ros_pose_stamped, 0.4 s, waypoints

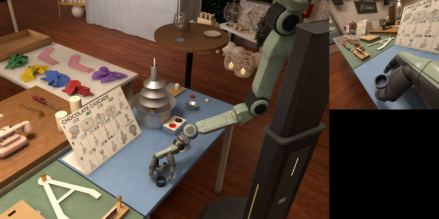R 125 514 34, -58 38 -72, 56 83 -1, 40, tips 19 16 148, 19 97 150, 8 53 89, -13 48 79. Base. Camera -770 996 1113, 73 -40 -56, -46 -89 3
pose: {position: {x: 0.1248, y: 0.5138, z: 0.0336}, orientation: {x: -0.272, y: -0.886, z: -0.107, w: 0.360}}
gripper: {position: 0.0402}
thumb: {thumb_x: 0.0192, thumb_y: 0.0155, thumb_z: 0.1484}
index: {index_x: 0.0193, index_y: 0.0969, index_z: 0.1500}
middle: {middle_x: 0.0078, middle_y: 0.0526, middle_z: 0.0894}
ring: {ring_x: -0.0134, ring_y: 0.0484, ring_z: 0.0792}
base: {forward: 0.0000, left: 0.0000, turn_left: 0.000}

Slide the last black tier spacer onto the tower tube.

pose: {position: {x: 0.1217, y: 0.5155, z: 0.0235}, orientation: {x: -0.272, y: -0.886, z: -0.108, w: 0.358}}
gripper: {position: 0.0305}
thumb: {thumb_x: 0.0192, thumb_y: 0.0218, thumb_z: 0.1484}
index: {index_x: 0.0193, index_y: 0.0889, index_z: 0.1500}
middle: {middle_x: 0.0078, middle_y: 0.0526, middle_z: 0.0895}
ring: {ring_x: -0.0134, ring_y: 0.0484, ring_z: 0.0793}
